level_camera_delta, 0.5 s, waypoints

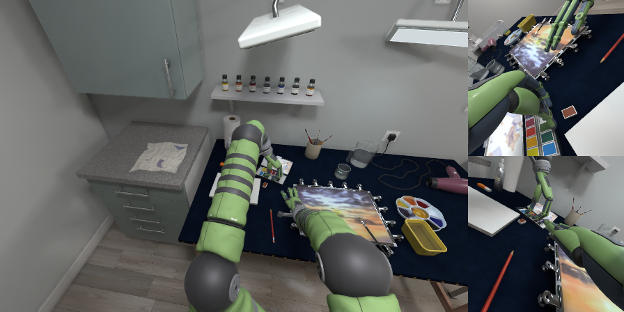R 259 810 540, -2 98 21, 23 -20 95, 31, tips 63 122 85, 27 162 112, 4 173 119. L 199 806 787, -10 99 5, -90 -11 42, 27, tips 15 -20 147, 23 -62 144, 6 -62 144. Camera 852, 0 64 77, 100 0 0

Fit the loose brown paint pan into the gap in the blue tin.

R501500499500500500501i500500500m500500500 L480518470499499498501t500500500i500500500m500499500
